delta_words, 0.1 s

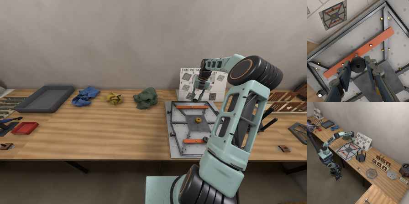R 334 538 603, 1 100 -1, 94 -1 -34, 34. Base. Camera 1511, 0 69 73, 100 0 0

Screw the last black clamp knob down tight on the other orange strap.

R right 1 down 34 ccw 13 close 34 B500500500
